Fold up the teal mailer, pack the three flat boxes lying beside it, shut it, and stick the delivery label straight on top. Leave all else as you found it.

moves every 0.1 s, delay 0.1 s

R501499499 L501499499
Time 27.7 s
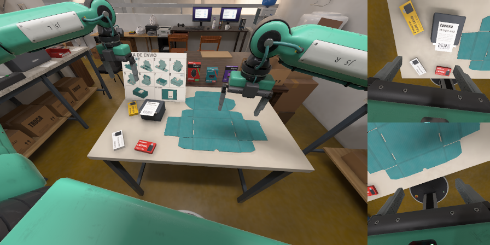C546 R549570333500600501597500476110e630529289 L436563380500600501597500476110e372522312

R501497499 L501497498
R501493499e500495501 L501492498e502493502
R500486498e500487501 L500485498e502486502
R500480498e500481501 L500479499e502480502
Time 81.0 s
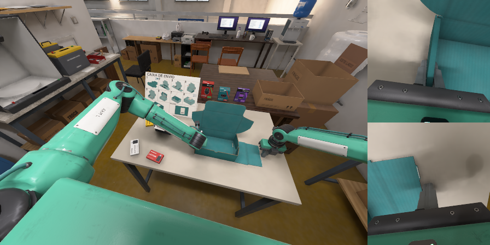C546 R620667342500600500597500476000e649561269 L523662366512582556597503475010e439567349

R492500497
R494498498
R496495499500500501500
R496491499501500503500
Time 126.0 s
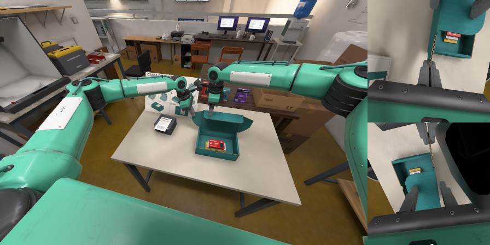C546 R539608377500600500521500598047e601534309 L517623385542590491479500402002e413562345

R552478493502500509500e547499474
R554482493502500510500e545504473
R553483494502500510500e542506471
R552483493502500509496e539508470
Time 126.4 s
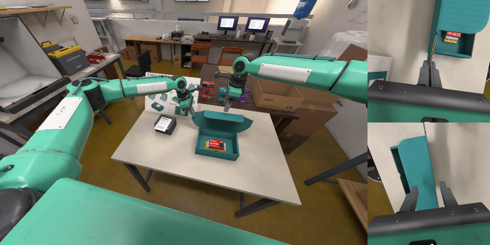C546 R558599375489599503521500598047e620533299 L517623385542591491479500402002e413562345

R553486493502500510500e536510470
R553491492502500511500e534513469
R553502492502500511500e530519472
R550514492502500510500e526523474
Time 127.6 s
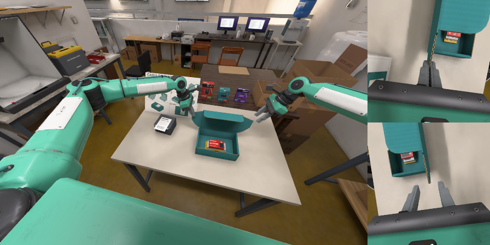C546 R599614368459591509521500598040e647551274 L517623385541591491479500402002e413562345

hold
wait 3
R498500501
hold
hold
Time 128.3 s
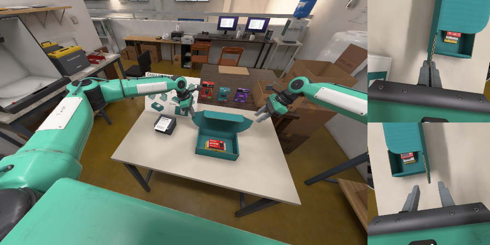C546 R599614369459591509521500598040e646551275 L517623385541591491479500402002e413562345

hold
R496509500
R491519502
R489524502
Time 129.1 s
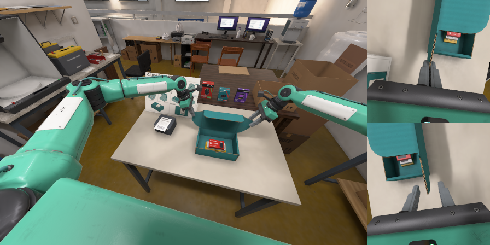C546 R595624370459591508521500598040e644556277 L517623385541591491479500402002e413562345

R499499499500500500461
hold
hold
hold
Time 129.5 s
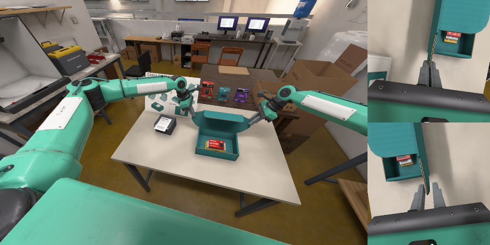C546 R595624370459591509521500598003e644556278 L517623385542591491479500402002e413562345

R500500499
R500502499e499499503
R500504499 L500503498500499500500
R499504497500504500500 L500503497500496500500
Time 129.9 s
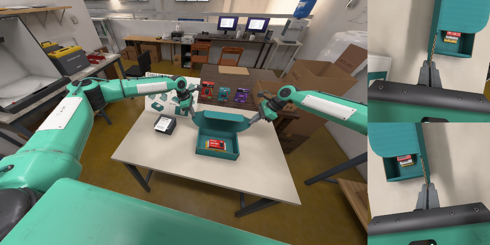C546 R595624370459591509521500598002e644555278 L517623385542591492480500402002e413562345

R499504495500509500500 L500503495500492500500
R498504493500514500500 L501503493500487500500e496496499
R497503492500517500500 L501502491499483500500e495492499
R496503491500519501500 L502502490499481500500
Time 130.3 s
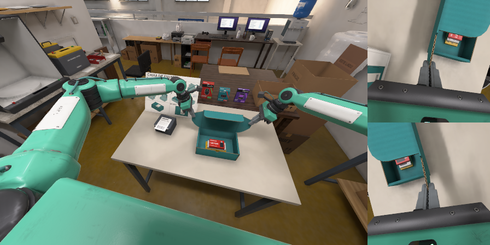C546 R594624369461591515535500594002e646555275 L517624384542591498493500400002e411562344

R495503491499519501500e505495492 L503502490500481500500
R495503492499519501500e504492493 L503502490500481500500
R494503492499520500500e503491494 L504502490499481500500
R493503492500520500500e502492496 L504502490499481500500
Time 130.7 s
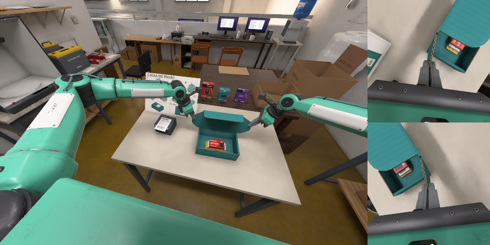C546 R593624366466590525559500581002e649552270 L517624380542590510521501402002e408557344

R493503492499519500500 L505502490499481500500
R493503493499519500500 L505502491499482500500
R493503494499518500500 L506502491499482500500
R493503494499517500500 L506502491499483500500
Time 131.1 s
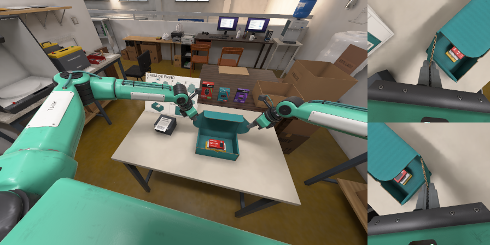C546 R590624363474590534579499562002e651548268 L518624377538590520547500412002e409555344

R492504494499517500500 L506502491500483500500
R492504494500518500500e495494507 L506502491500483500500
R492504494500518500500e495493507 L507502491500483500500
R491504495500517500500 L507502492500484500500
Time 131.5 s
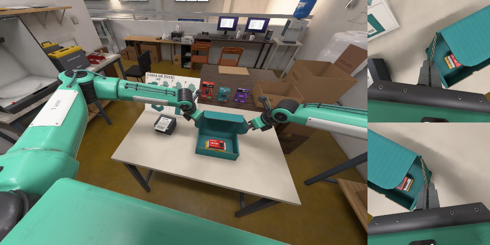C546 R587624361483590541592499540002e650545268 L520623374532590531568501427002e412554345

R491504495501517500500 L507503492501484499500
R491505495501517500500 L507503491501484499500
R491505495502517500500 L507503491502484499500
R491506494503518501500 L507504490502483498500e520503505
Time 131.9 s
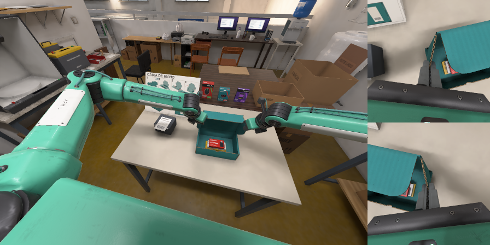C546 R584624360494588547599498516002e648544270 L522624371524588540584502446002e417555347

R490507494504518501500 L508505490504483498500e522503505
R490508493505518501500 L508505489505483497500
R490509492507517501500 L507507488507484496500
R490511491509515500500 L506508488509486495500
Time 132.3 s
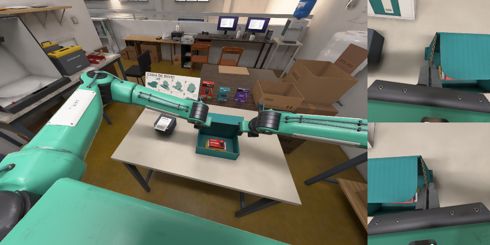C546 R580625357507583555599499490002e647547274 L525625368516583553595502469002e426556348

R491512490511513500500 L504510487511487495500
R492514489514510500500e495522509 L503512486513490494500
R493516488515507499500 L501513486515494495500
R494516489515504498500 L499514487515497495500e515517499
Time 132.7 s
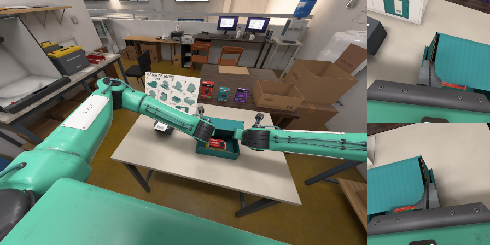C546 R577630353519568571596503472002e645558277 L526630362511568572599497487002e435565349

R496516489514501497500 L499514488514499496500
R497516490514500497500 L498514489514500497500
R497517491514500497500 L498515489515501497500
R497517491514500497500 L498515490515501497500
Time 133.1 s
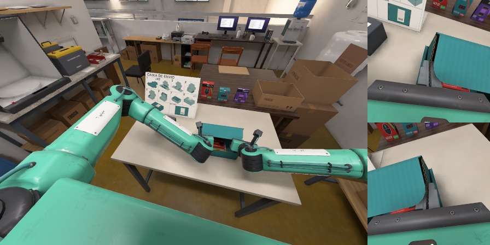C546 R576635350521551583596505472002e644567277 L526635359513552585599495487002e440571348

R497517492514501497500e492526504 L499515491515501496500e515519496
R497517493514501496500e490525506 L499514492515501496500e516518495
R498516495513500496500e489524505 L499514493514501496500
R498514496511500497500e491521503 L499512495512501497500
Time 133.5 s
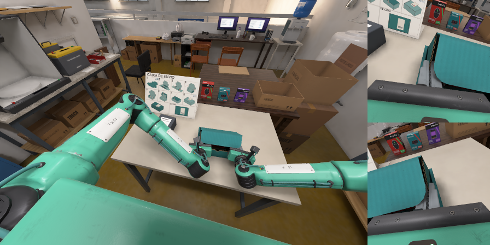C546 R575642347523530593596507474002e641578277 L525641356515530594599494486002e446579346

R498511496508501498500 L499509495509501498500e504519494
R498507497504501498500 L500505496505501498500e499514496
hold
hold
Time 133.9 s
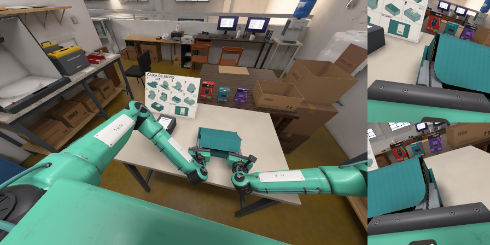C546 R575645346524518595596508475002e639585278 L525645355516518597599493485002e449587344

hold
R499501499499500500520
hold
hold
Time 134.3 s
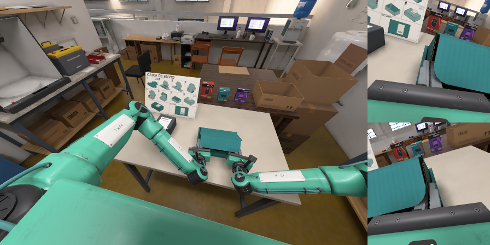C546 R575645346523518595596508475017e639585278 L525645355516519597599493485002e449587344

hold
R498498495
R496496488
R494493480e505510487
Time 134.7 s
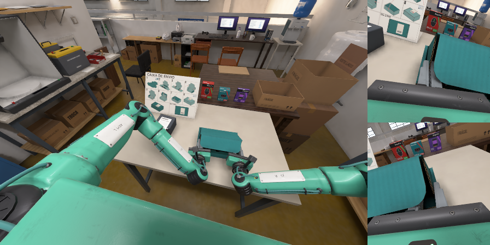C546 R575645345524519595596507474023e639585277 L525645355517519597598493484002e449587344

R492491474e506513484
R499491474497500500500e510501485
R511494479491498499500
R522495484486496498500
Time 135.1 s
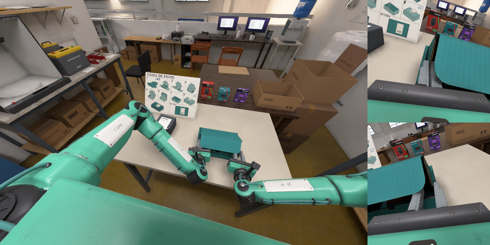C546 R574642335523522595596507475022e641589272 L525645355517519597598493484002e449587344

R526496485484496499500
R522486491483492496504
R515469501483485490500e526454462
R507457510483479487504e521451464
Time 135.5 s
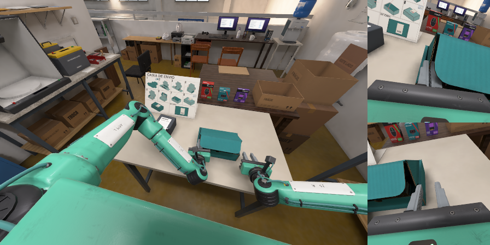C546 R584638331516543589599496484026e652575260 L525645355517519597598493484002e449587344

R502455513483477486500
R494459515483476486505
R483466518483476485500
R471475522483477485504
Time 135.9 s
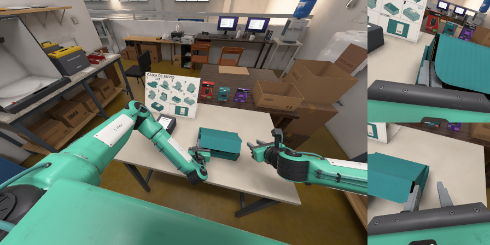C546 R584621337499562578595476520035e658554249 L525644355517519597598493484002e449586345

R462481525482477485500
R456488522482477485504
R454495517483477485500
R452504510483477485505e452471555
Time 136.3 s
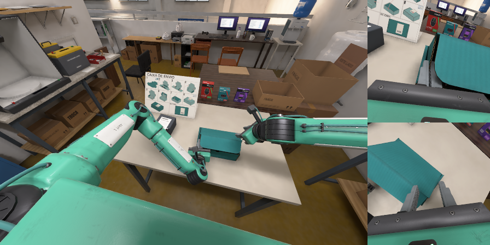C546 R568614346492581559576467556043e647532268 L525644355517519597598493484002e449586344

R450509505482477486500e448482554
R449513503482477486504e444487552
R449514503483477485500
R453515502484479486503
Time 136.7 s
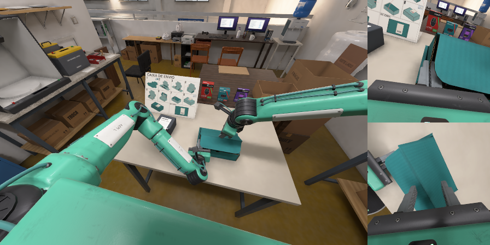C546 R545619350497595531541473587052e619522295 L525645355517519597598493484002e449587344

R461515502486482489500
R474518502491487493500
R488523502e479515516
R497522502
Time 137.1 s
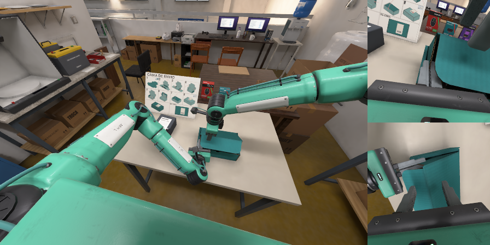C546 R534626351503599517521483596055e606525304 L526645355517519597598493484002e450587344

R500516502500500500500
R501509501 L499499499500500500520
R500504500 L499499499
hold
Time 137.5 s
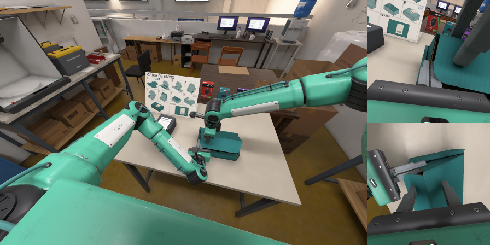C546 R534632352503599516520483596056e603529307 L525645355517519597598493484012e449587344

hold
hold
hold
L499497491e494508498
L498494483e489517495
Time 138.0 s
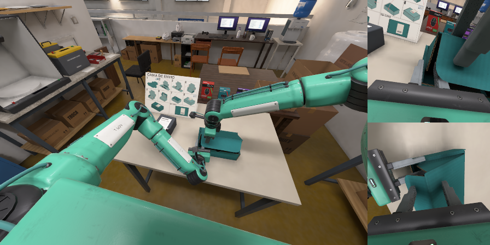C546 R533632352503599516520483597056e603529307 L525645354517519597598493484022e448588344

L496492475e486525492
L493491473499500500500e482527490
L484492480494501503500e471517493
L475494491489503505500e463497500
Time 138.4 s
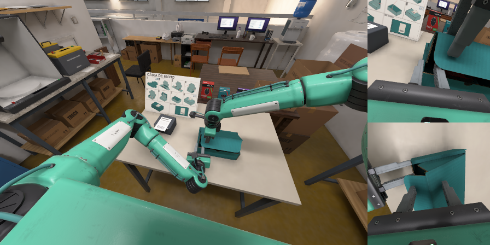C546 R533632352503599516520484597055e603529307 L523642345517521596598493484022e444596341

L470496496487504507500
L470496499485504508505
R500499499 L475496509480505510500e456468505
L480496520476506511509e457457505
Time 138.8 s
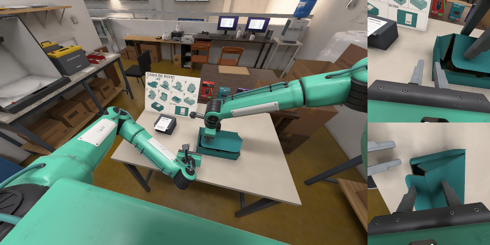C546 R534632352503599517520483596055e603530307 L511640344519542589598500479022e428592341

L484496526473507512500e459453503
L485496526472507512514e464455500
L486495525472507512500e473458499
L488494524472507512505
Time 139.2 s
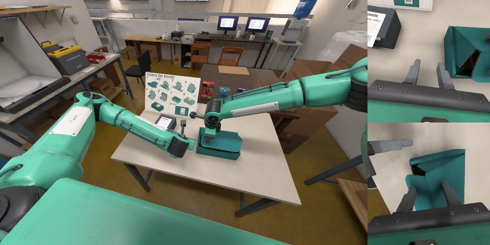C546 R534632352503599517520483596055e603530307 L504639356515579560594508466036e409570342

L492494526473508512500
L497494528477511511507
L504493534487518506500
L510492540496526501507
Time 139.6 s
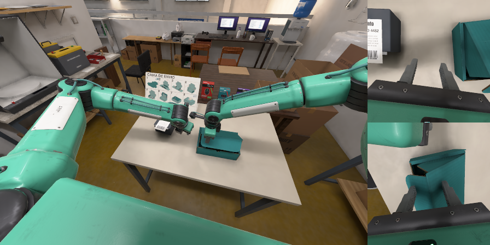C546 R534632352503599517520483596056e603530307 L502637367509594533587508452048e407561343

L517494544501530498500e505497502
L524496543503531497507e515500505
L531501538504531497500e522504507
L536505531504531497507
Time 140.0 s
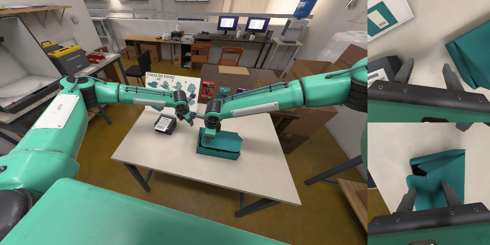C546 R534633352503599517520483596055e603530307 L510635385524593526560507420062e410559344

L541512522503531497500
L545516515503531497507
L548521510503531497500
L548523507503530498504
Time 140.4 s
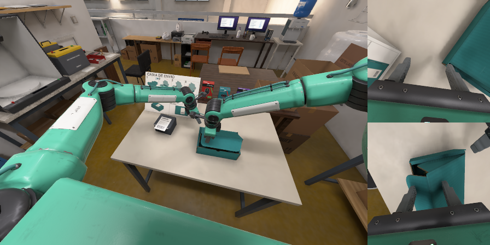C546 R534632352503599517520483596056e603529307 L527639395538591516519509402076e423564347

L543524504503526498500
L535525501503520498500e542525496
L524526499502511499500
L515524496
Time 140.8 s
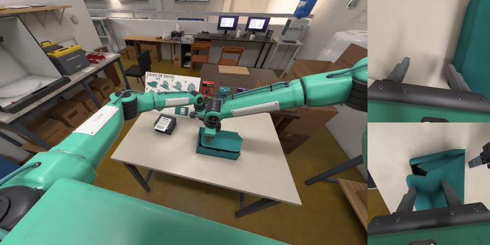C546 R534632352503599517520483596056e603529307 L544650398544590505486512402080e441576347

L506516491
L501505489
L498500491
hold
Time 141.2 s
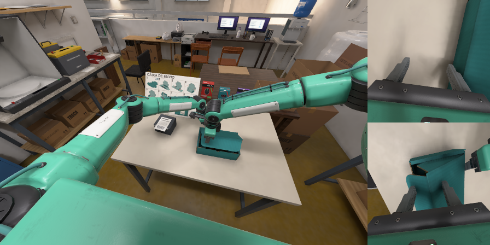C546 R534632352503599517520483596056e603529307 L546655395544590505485513402080e445580346

hold
hold
R501503503505500499500
R502507507510500498500
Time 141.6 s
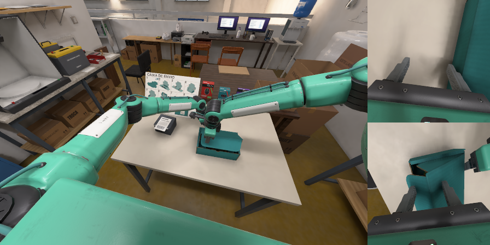C546 R534632352503598517520482596056e603529307 L546655395544590505485512402080e444580346

R502510508511500497500
R502510508510500498500e498512504
R501511507507500499500e502518504
R501511505504500499500e505518503
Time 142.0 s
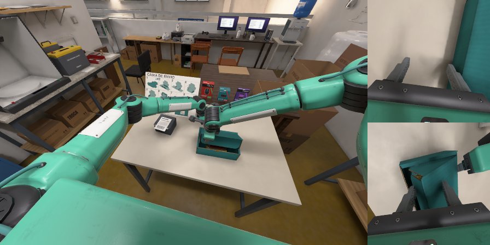C546 R534637356506595532519467593056e602532309 L546655395544590505485512402080e445580346

R501510500
R500509496498500500500
R499508493495500501500
R499507492492501502500
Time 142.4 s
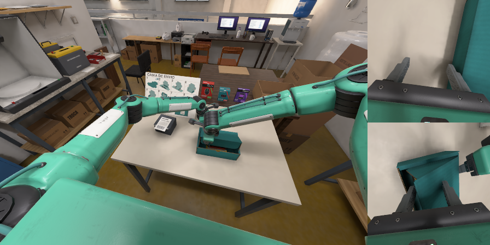C546 R534640356507595532519468593057e602536309 L546655395544590505485512402080e445580346

R498506492492501502500
R498505493492500502500 L499496500
R499506494492500502500 L494484502
R499506494491500502500 L486470503
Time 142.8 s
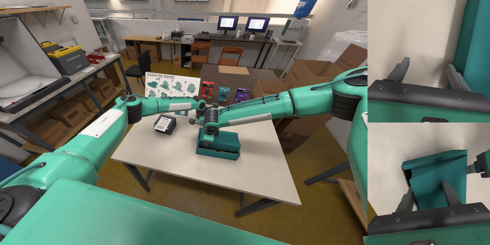C546 R534642353505597522520477595057e602538309 L546655395544590505485512402080e444580346

R498508494488500503500 L476459499501500500500e471476504
R498510494486500504500 L466457492504499500491e457470503
R499513496487500503500 L453473485514498501500
R499515499489500503500 L443494479523497501490
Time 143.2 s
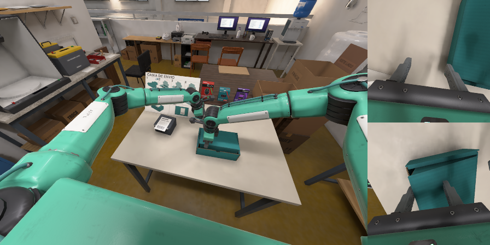C546 R534644352502600508521492597061e603542310 L534639394544589510486518403071e432570348

R500514501 L441505476527498500500e435486485
R501511502495500501500 L443506475526498500492e442498481
R502510502 L444505474525498501500e443514475
R502509501 L442504474526497501491e441528467
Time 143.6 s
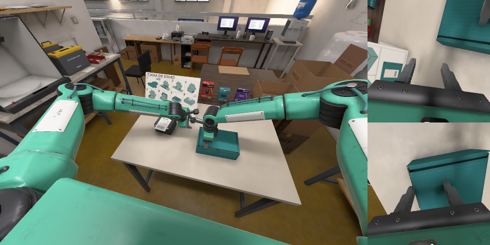C546 R534648354501600503521496598062e603546311 L510640384542579544490553416054e405564342

R501508501497500501504 L440503475528497500500e441531460
L438503474530497500492e445529455
L436503473530497501500e449525451
L436502472530496501493e454521449
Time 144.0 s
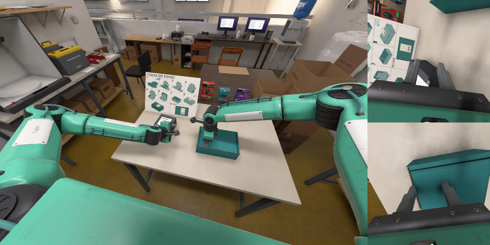C546 R534649354500600500521500598055e603548311 L485642373539555574493582443038e380576326

L439502475530496501500e461515453
L445502479529497501500e472511461
L464506494521498501500e487508480
L488509516
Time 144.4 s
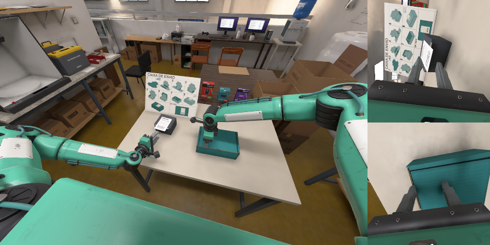C546 R534649355500600500521500598055e603548312 L461643364535522591494598479031e364582307

L503508524503499500500
L504505514
hold
hold
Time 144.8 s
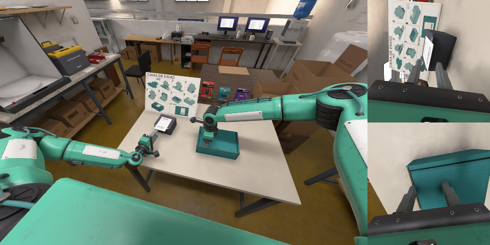C546 R534649354500600500521500598055e603548311 L460646370534517592495599484031e365584307

hold
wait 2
L501500501
hold
hold
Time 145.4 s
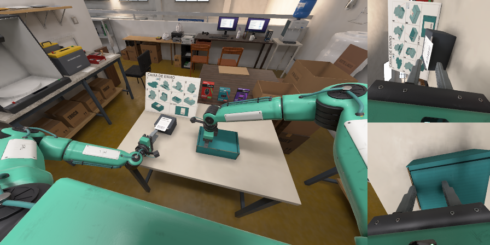C546 R534649354500600500521500598055e603548312 L460646370534517592495598483031e365585307

hold
R501494500e499494500 L503501507
R501483500 L506502514
R500474500 L508502518
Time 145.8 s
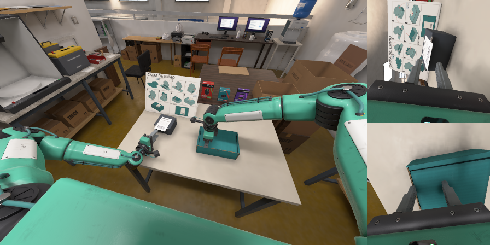C546 R535648354500600500521500598055e603546311 L461646372534518592495598483031e366585308

R500473498 L508501517
R501482497500500500500 L508501516
L507501515500501501470
L505501510
